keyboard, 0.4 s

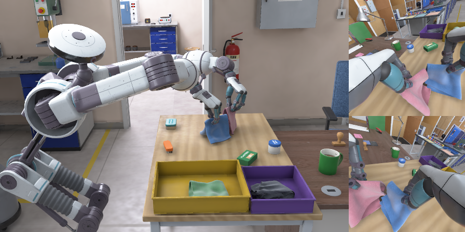R 181 649 1565, 18 97 14, 64 -1 -77, 2, tips 23 38 154, 29 62 155, 4 59 154. L 290 637 1684, -20 95 -23, -73 1 68, 0, tips 24 -38 153, 31 -58 154, 6 -55 152. Base. Camera 757, -1 37 93, 100 3 0

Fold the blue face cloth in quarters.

R> d1 r16 w2 i1 q5 l1 x2 L> r6 s1 i2 e1 l1
